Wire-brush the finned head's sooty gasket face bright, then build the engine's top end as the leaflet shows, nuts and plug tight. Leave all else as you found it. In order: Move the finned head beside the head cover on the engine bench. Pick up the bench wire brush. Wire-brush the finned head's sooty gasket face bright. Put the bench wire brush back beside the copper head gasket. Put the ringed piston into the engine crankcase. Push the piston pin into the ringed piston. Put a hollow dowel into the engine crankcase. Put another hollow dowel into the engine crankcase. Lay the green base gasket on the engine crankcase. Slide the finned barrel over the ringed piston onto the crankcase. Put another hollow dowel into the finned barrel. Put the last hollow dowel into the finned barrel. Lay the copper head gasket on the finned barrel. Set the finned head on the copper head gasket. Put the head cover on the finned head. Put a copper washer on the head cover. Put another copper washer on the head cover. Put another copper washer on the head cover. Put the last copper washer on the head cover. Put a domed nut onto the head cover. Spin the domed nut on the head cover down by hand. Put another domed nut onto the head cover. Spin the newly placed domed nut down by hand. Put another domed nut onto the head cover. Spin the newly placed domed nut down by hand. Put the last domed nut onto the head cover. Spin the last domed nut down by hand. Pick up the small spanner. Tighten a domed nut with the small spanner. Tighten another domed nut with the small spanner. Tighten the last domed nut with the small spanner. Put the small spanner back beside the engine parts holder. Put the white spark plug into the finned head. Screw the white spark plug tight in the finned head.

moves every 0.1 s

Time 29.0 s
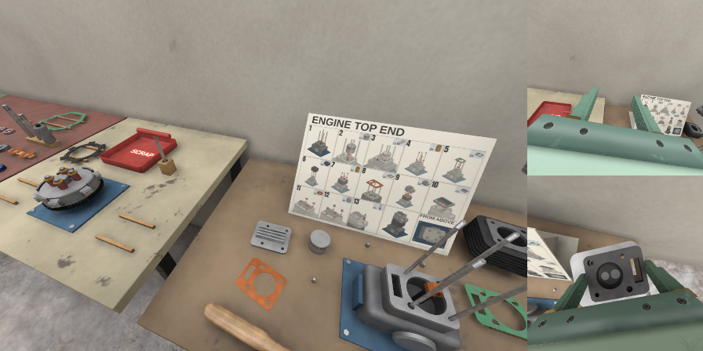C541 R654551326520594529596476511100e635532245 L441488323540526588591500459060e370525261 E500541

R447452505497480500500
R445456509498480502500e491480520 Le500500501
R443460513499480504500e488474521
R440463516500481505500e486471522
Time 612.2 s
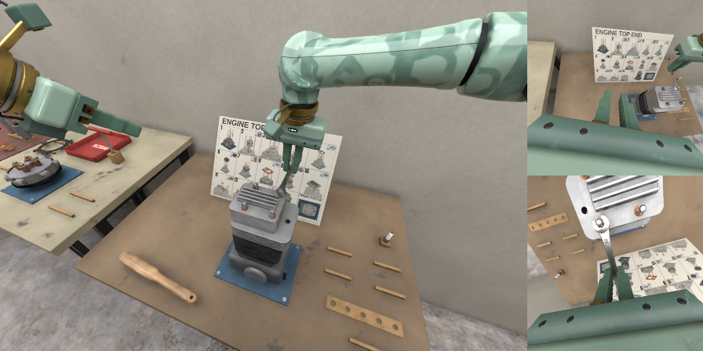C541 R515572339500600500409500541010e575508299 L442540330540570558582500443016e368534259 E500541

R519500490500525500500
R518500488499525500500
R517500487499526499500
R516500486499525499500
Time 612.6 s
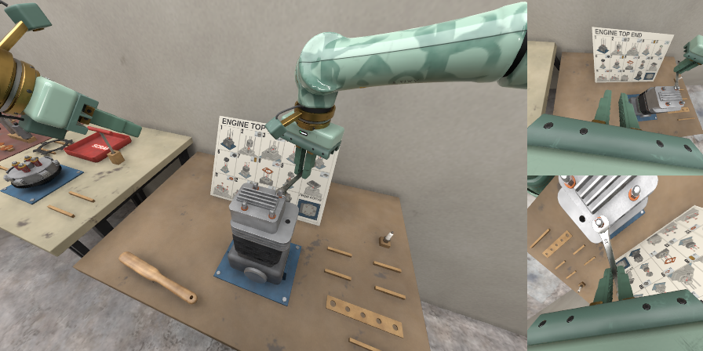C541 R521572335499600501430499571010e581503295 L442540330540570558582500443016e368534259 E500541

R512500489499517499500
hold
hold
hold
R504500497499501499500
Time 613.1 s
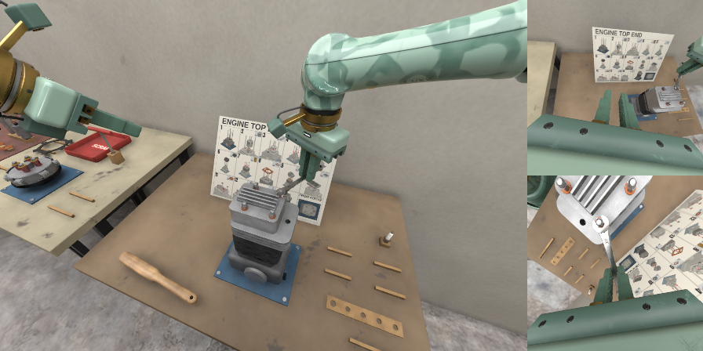C541 R523572333499600501437499578010e582501293 L442540330540570558582500443016e368534259 E500541

R505500496499503499500
R505500495499505500500
R506500494499505500500
R506500494499505499500
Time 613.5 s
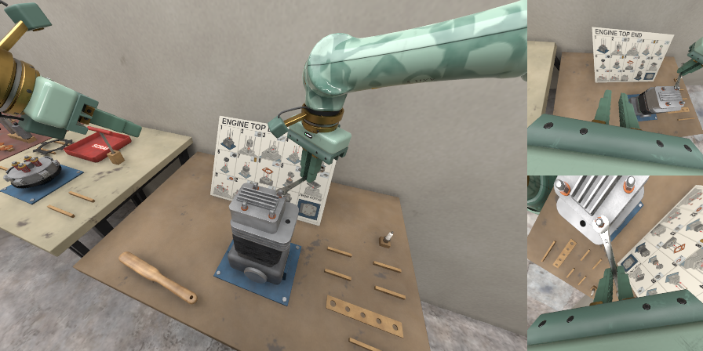C541 R523572332499600500441499581010e583500292 L442540330540570558582500443016e368534259 E500541

R506500494499505499500
R506500494499506499500
R506500493499506499500
R505500494499505499500
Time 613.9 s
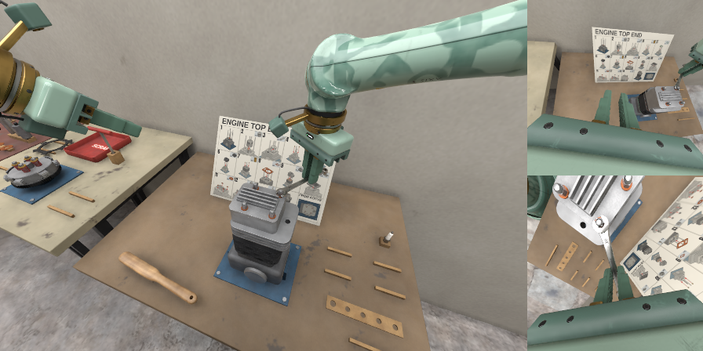C541 R524572331499600500448499585010e584499292 L442540330540570558582500443016e368534259 E500541

R505500494499506499500
R505500493499506499500
R506500493499506499500
R505500493499506499500
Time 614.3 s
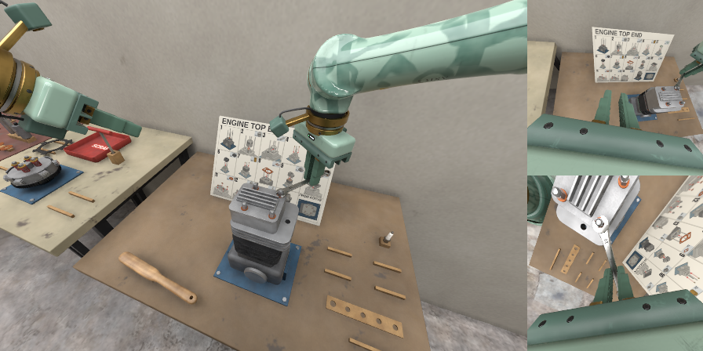C541 R525572330499600500454499589010e584498290 L442540330540570558582500443016e368534259 E500541

R505500493499506499500
R505500493499506499500
R505500493499506499500
R505500493499506499500
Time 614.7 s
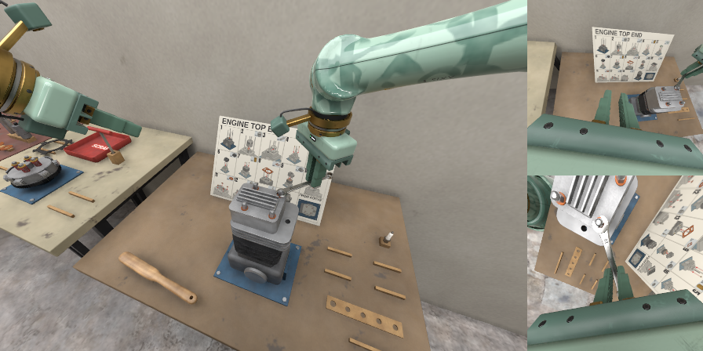C541 R526572329499600500461500592010e585497290 L442540330540570558582500443016e368534259 E500541

R505500492499506500500
R505500492499506500500
R504500493499505499500
R504500493499505499500
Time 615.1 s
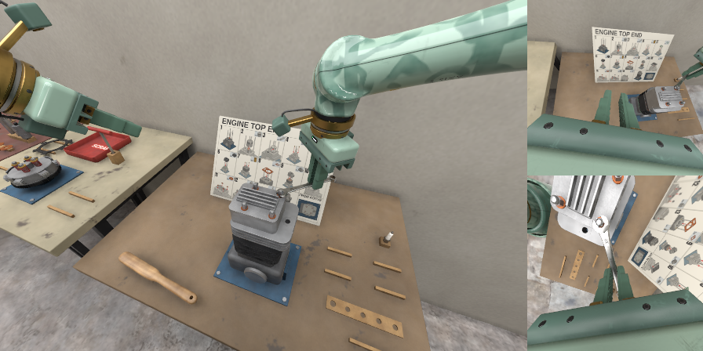C541 R526572327499600500468499595010e585496289 L442540330540570558582500443016e368534259 E500541

R504500493499505499500
R504500492499505499500
R504500492499506499500
R504500492499506499500
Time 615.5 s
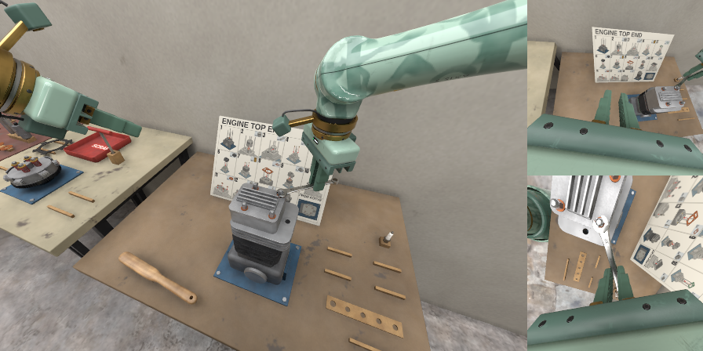C541 R527572326499600500475499597010e586494288 L442540330540570558582500443016e368534259 E500541

R504500492499505499500
R504500492499505499500
R503500492499505499500
R503500492499505500500
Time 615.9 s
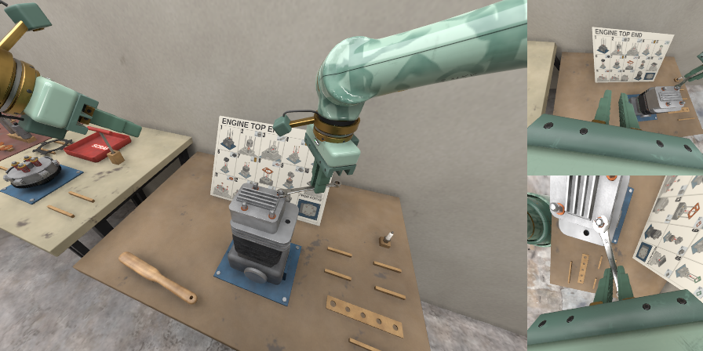C541 R527572324499600501482499598010e586493286 L442540330540570558582500443016e368534259 E500541

R503500492499506500500
R503500493499505499500
R503500494
hold
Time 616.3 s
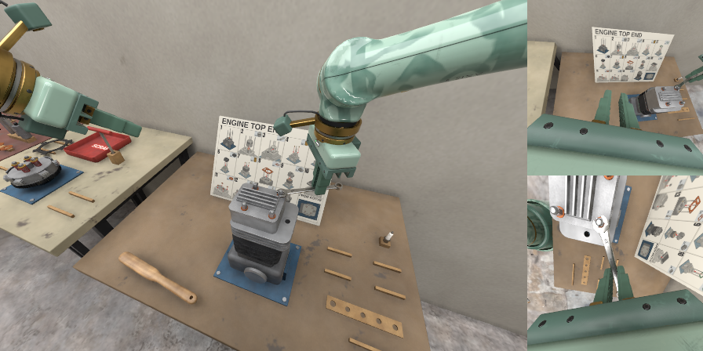C542 R527572323499600501488499599010e586492286 L442540330540570558582500443016e368534259 E500541

hold
hold
R503500495499502499500
R503500494499503500500
R503500493499504500500
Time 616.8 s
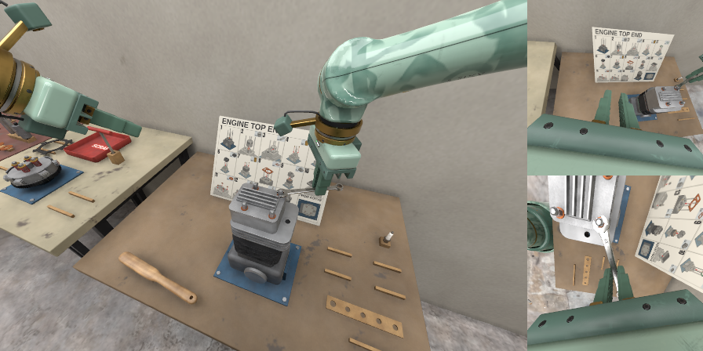C541 R527572323499600501490499600010e586492285 L442540330540570558582500443016e368534259 E500541

R503500492499505499500
R503500492499505499500
R503500490498506499500e495491495
R501499498500499500500e500501501
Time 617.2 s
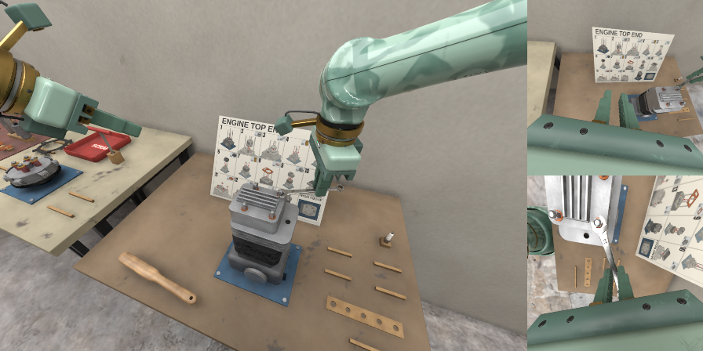C542 R528572322499600502494498600011e586490284 L442541330540571558582500443016e368534258 E500541

hold
hold
hold
hold
hold
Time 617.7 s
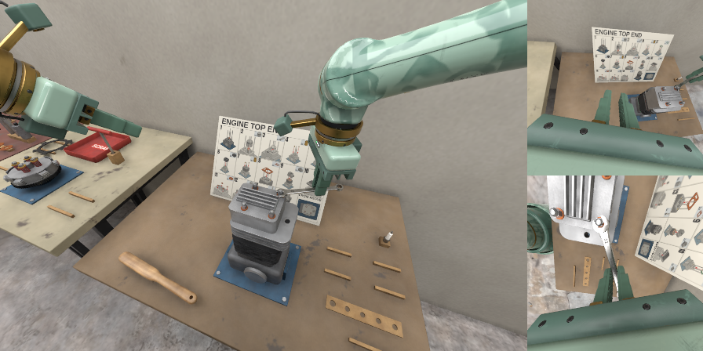C541 R527572323499600502492498600010e586492285 L442540330540570558582500443016e368534259 E500541

R501499501498495499500
R502498504497490499500
R503499504498492499500
R505499502
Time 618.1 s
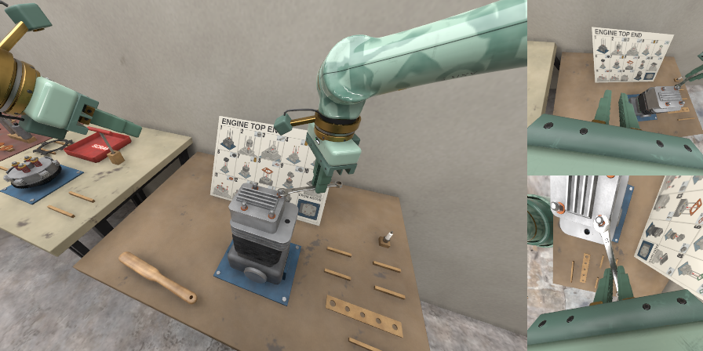C541 R528572324500600499484501599010e586493287 L442540330540570558582500443016e368534259 E500541

R507499502
R508499504500496500500
R504500513500485500500
R498499522500475499500
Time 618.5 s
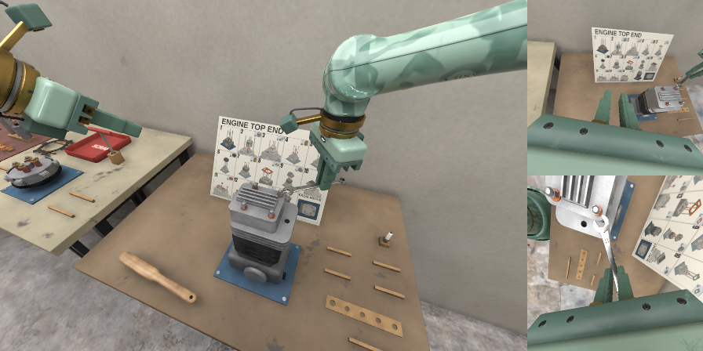C541 R530572327500600499474501597010e587495288 L442540330540570559582500443016e368534259 E500541

R492499523500472499500
R489499519500474500500
R488499516501476500500
R487500515501476500500
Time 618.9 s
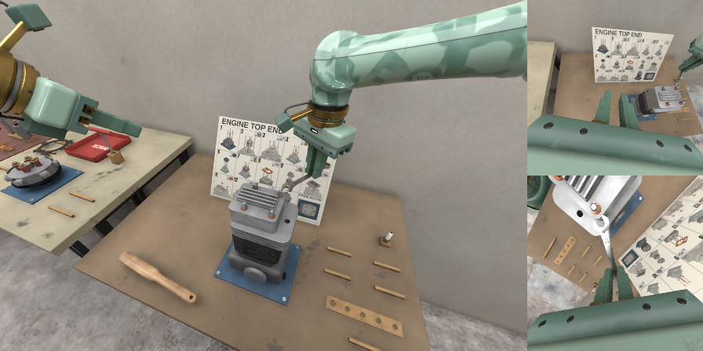C541 R526572336500600499439501580010e583502294 L442540330540570558582500443016e368534259 E500541

R485500514500476500500
R484500512500476500500
R482499509500476500500
R481499507500476500500
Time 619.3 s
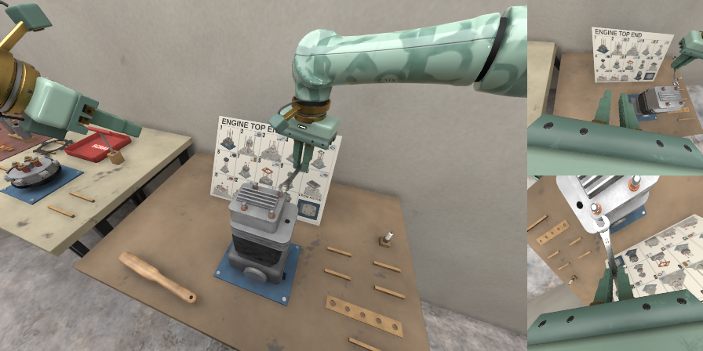C541 R519572341500600499415501553010e576507298 L442540330540570558582500443016e368534259 E500541

R485499504501482500500
R491499501501489500500
hold
hold
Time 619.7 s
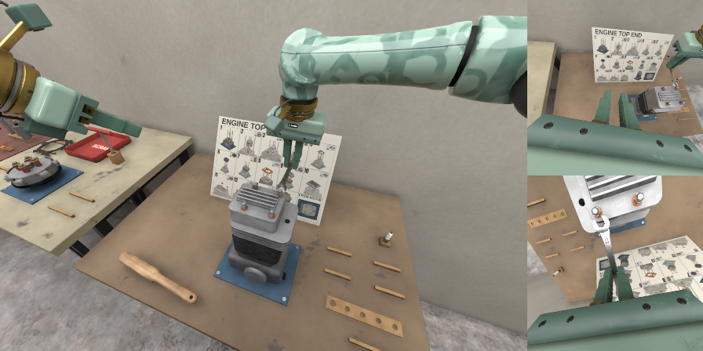C541 R515572342500600500407500537010e573509299 L442540330540570558582500443016e368534259 E500541

R500500500
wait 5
R500499499
hold
hold
R499499499500499500500
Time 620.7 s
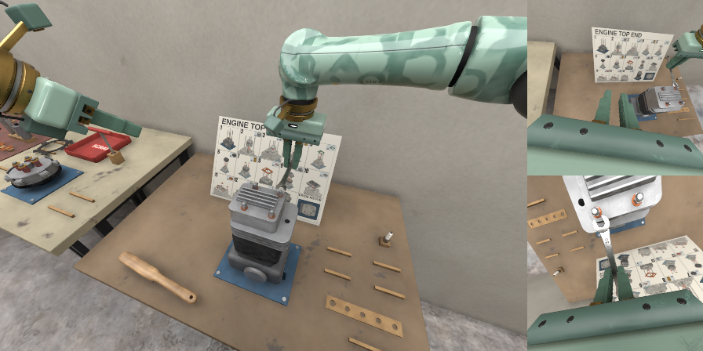C541 R515572342500600500407500537010e573509300 L442540330540570558582500443016e368534259 E500541

R498499500500497500500
R496499500500496500500
R495499500500495500500
R495499499500495500500
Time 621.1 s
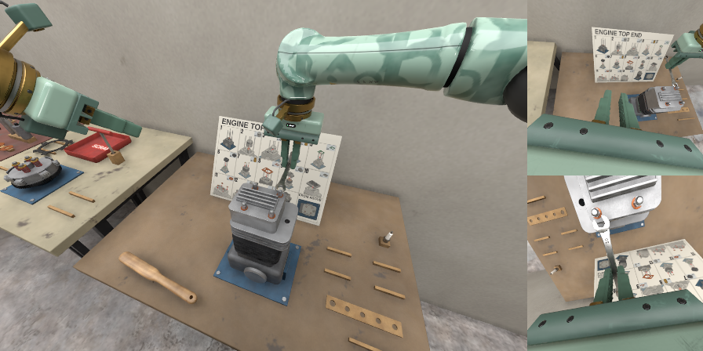C541 R513572343500600500405500532010e572510300 L442540330540570558582500443016e368534259 E500541

R497499498
R500499496
R501499495
R500500494
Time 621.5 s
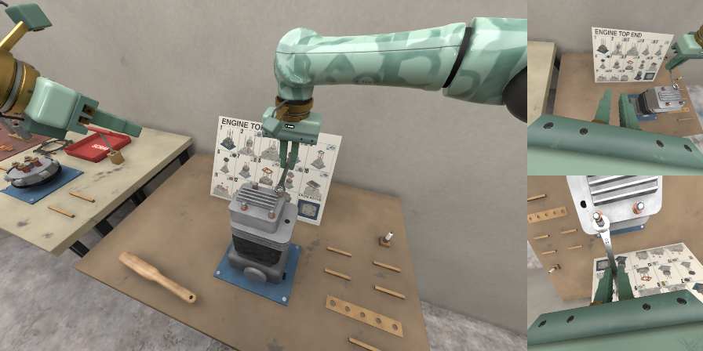C541 R513572341500600500405500530010e572509300 L442540330540570558582500443016e368534259 E500541

R499500494500499500500
R499500494
R500499499500500500500
R500499500
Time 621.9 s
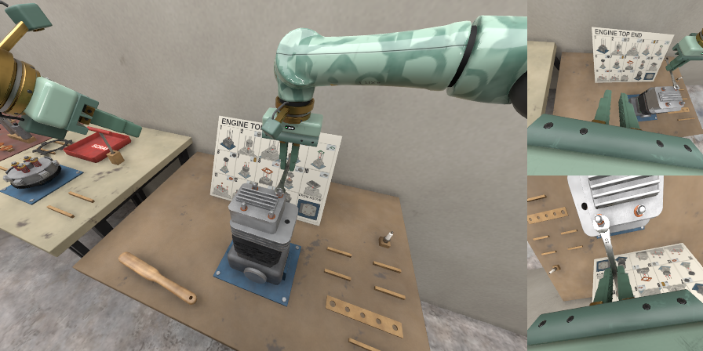C541 R513572340500600500404500530010e572509299 L442540330540570558582500443016e368534259 E500541

hold
hold
hold
hold
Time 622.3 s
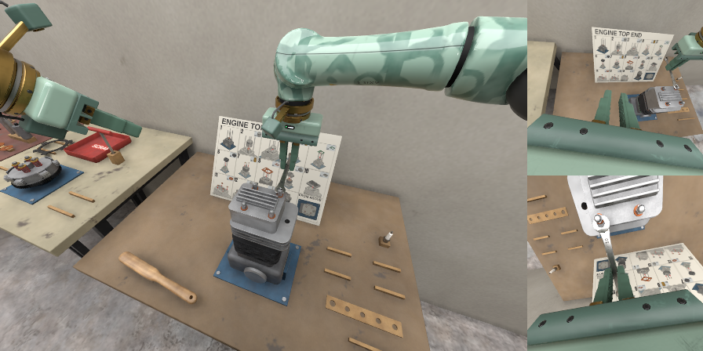C541 R513572341500600500404500530010e572509300 L442540330540570558582500443016e368534259 E500541

R499499499500499500500
R497500499500495500500
R495500500499493500500
R495500499499494500500
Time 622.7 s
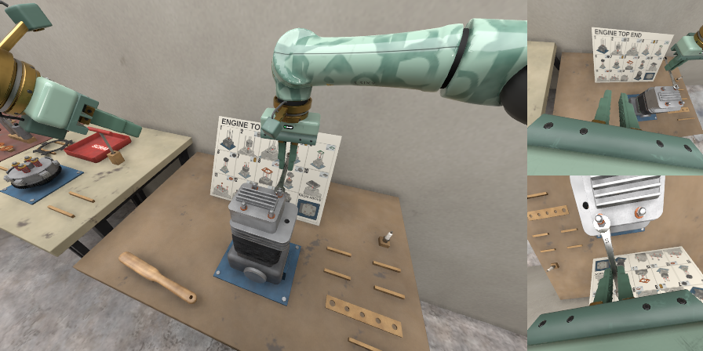C541 R512572341500600499403500525010e571510300 L442540330540570558582500443016e367534259 E500541

R497500498500497500500
R500500497500502500500
R504499496500506500500
R505499496500507501500
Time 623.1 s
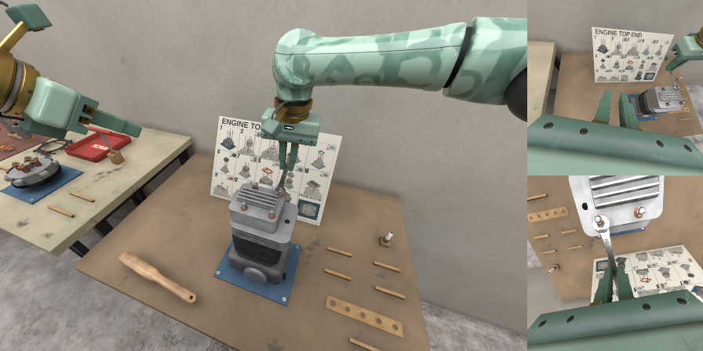C541 R512572341500600500404500528010e572509300 L442540330540570558582500443016e368534259 E500541

R505499497500507501500
R504500499500505500500
R501500499
R498499499500497500500
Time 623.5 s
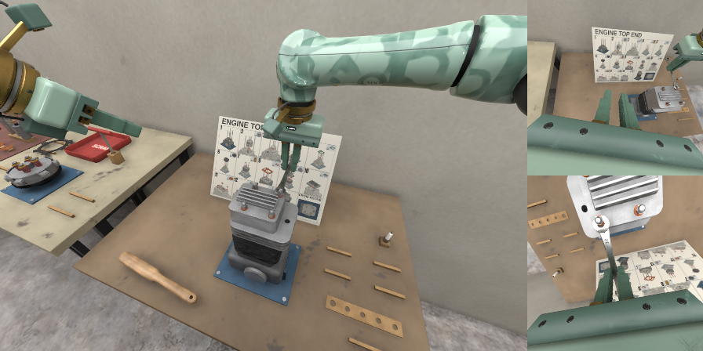C541 R514572340500600499406500534010e573509299 L442540330540570558582500443016e368534259 E500541

R496499499500494500500
hold
hold
hold
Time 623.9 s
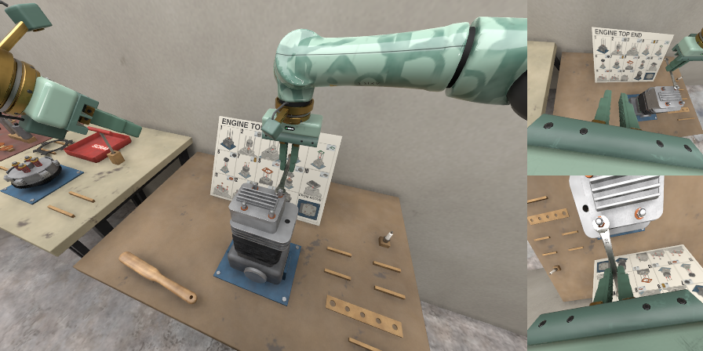C541 R513572340500600499404500529010e572509300 L442540330540570558582500443016e368534259 E500541

R505499497501507500500
R510499495501514500500
R513499494500519500500
R514499493500521500500
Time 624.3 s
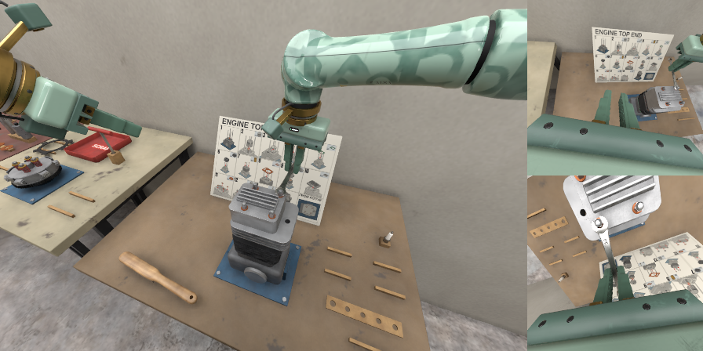C541 R516572338499600501412499547011e576507298 L442540330540570558582500443016e368534259 E500541

R517499490500523499500
R521499487499524498500
R525499483498525498500
R505497496501499500500 B500500500
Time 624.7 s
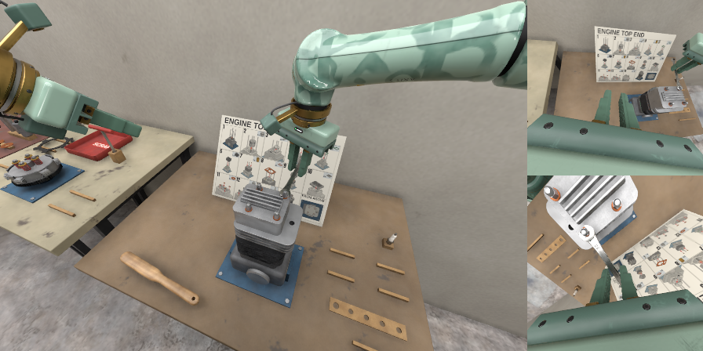C542 R518571336496600503429495570018e582503294 L442541330541570558582499443016e370534257 E500541

R505497496500493499500
hold
hold
hold
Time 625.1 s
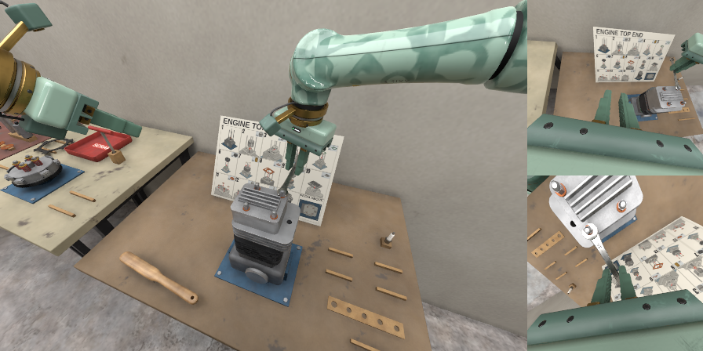C542 R516571337495600503423494563015e580505296 L442541330541570558582500443016e369534259 E500541

hold
R506499496
R505500497
hold
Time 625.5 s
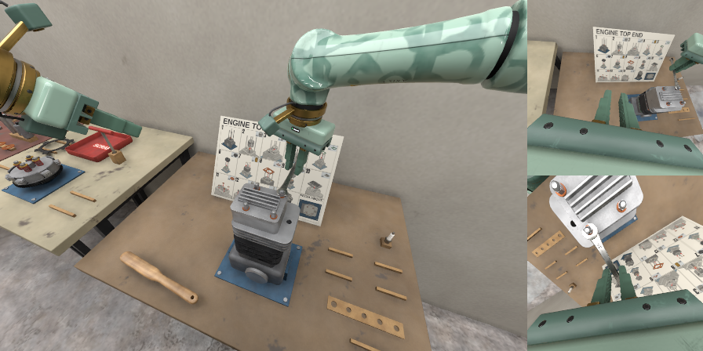C541 R516571338496600503423495563015e579505296 L442540330540570558582500443016e368534259 E500541

R504500498
R503500499
R502500499
R501500499
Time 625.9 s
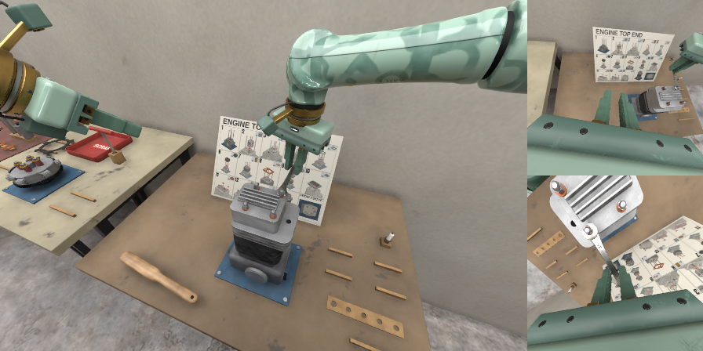C541 R516571338497600503422495563015e577505297 L442540330540570558582500443016e368534259 E500541

R501500500
R501500500499499500500
R500500500499494499500
R500500500499491498500
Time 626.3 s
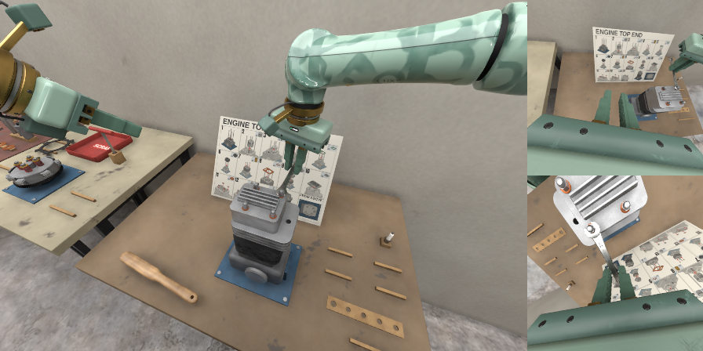C541 R516571338497600502419497559014e577506297 L442540330540570558582500443016e368534259 E500541

R499500500499490498500
R499499500499489498500
R498499501499489498500
R497499502499490499500
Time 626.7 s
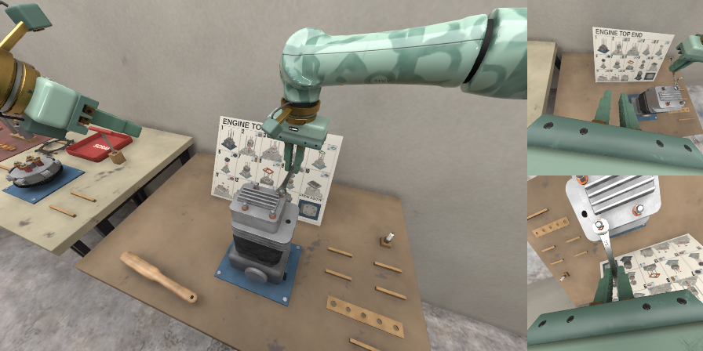C541 R515571338500600500410501543010e575507298 L442540330540570558582500443016e368534259 E500541

R495500502500491500500
R495500502500493500500
R496499503501496500500
R498499504
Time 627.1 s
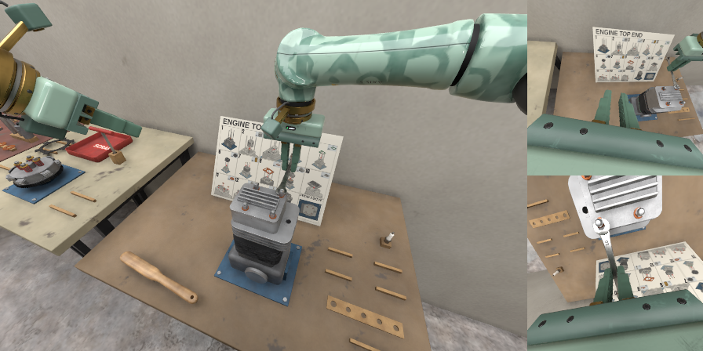C541 R514571340501600500406501533010e573509299 L442540330540570558582500443016e368534259 E500541

R499499504
R500499505
R500499505
R500499505
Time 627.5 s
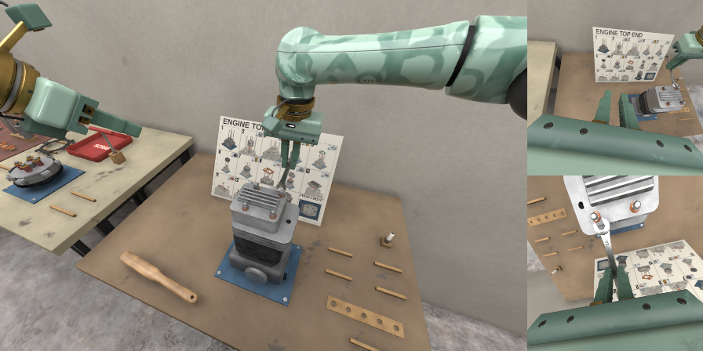C541 R514571342500600500406501534010e572509300 L442540330540570558582500443016e368534259 E500541

hold
hold
hold
R500496501500498501500
R500492503500495501500
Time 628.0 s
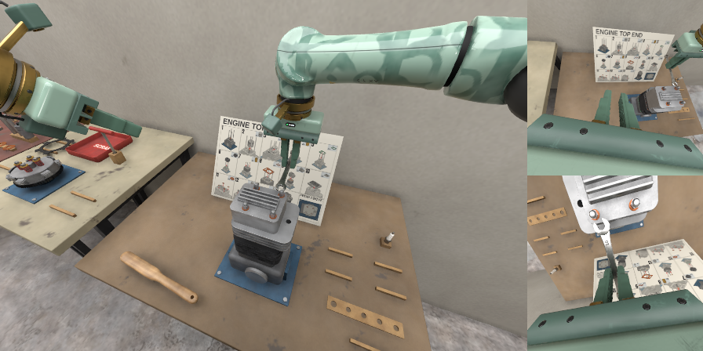C541 R514571343500600500405500533010e572509300 L442540330540570558582500443016e368534259 E500541

R499490503500494500500
R495490503500494500500
R487494505500495500500
R480499507500496500500
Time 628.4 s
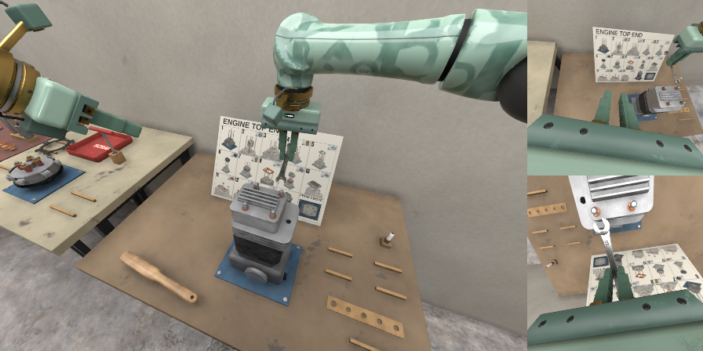C541 R511567345499600500403500525010e569509300 L442540330540570558582500443016e368534259 E500541

R477502508500497500500
R476501507500497500500
R477501507500496500500
R478501506501496500500
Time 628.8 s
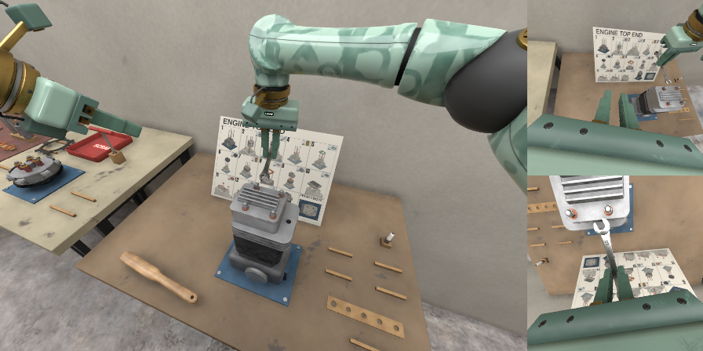C541 R501568348500600499402500519010e557512302 L442540330540570558582500443016e368534259 E500541

R484504504501496500500
R492506501501496500500
R497506499500496500500
R498506498500496500500
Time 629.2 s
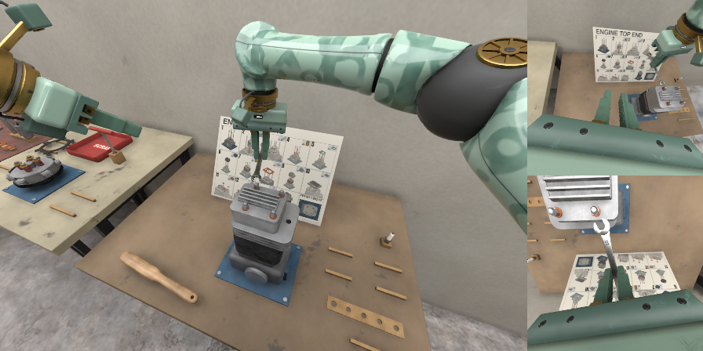C541 R497570349500600500401500514010e552515302 L442540330540570558582500443016e368534259 E500541

R497505498500496500500
R498504499
R499502499500499500500
hold
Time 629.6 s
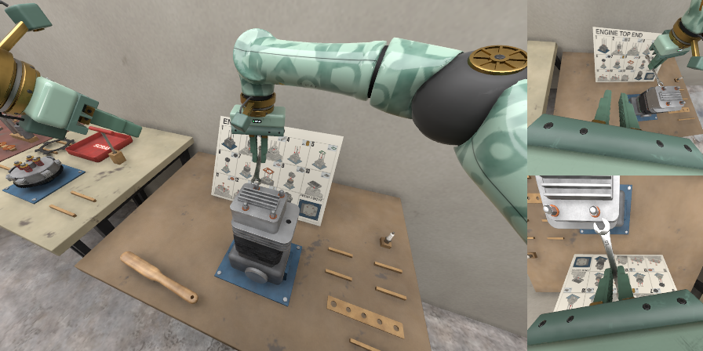C541 R496573349500600500401500510010e552516303 L442540330540570558582500443016e368534259 E500541

hold
hold
R500500498500499500500
R499499496501498500500
R499499495501498500500
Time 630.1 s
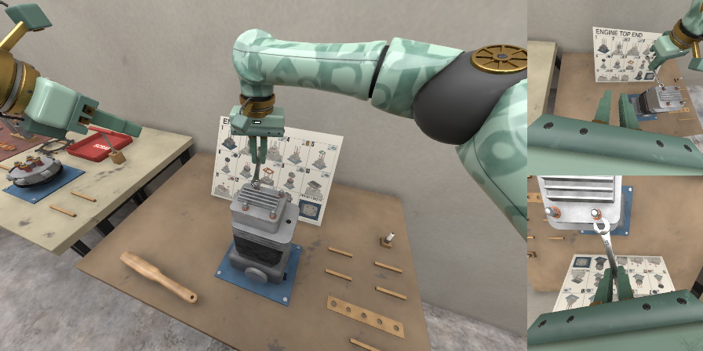C541 R496573348500600500400500508010e552516303 L442540330540570558582500443016e368534259 E500541

R499499495501498500500
R500499495
R501500495
R501500494
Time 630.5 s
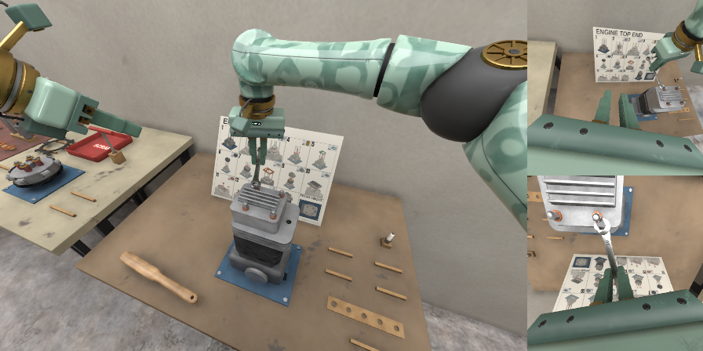C541 R496572346500600501400500508010e554515302 L442540330540570558582500443016e368534259 E500541

R500499499
hold
hold
hold
